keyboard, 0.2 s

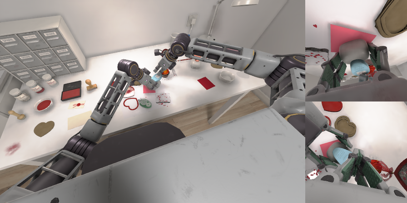R 33 480 546, -40 88 26, 53 -1 85, 0. L -6 535 501, 46 81 36, -62 0 79, 72. Camera 573, 0 83 55, 100 0 0

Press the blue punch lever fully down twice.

R> f7 L> x10
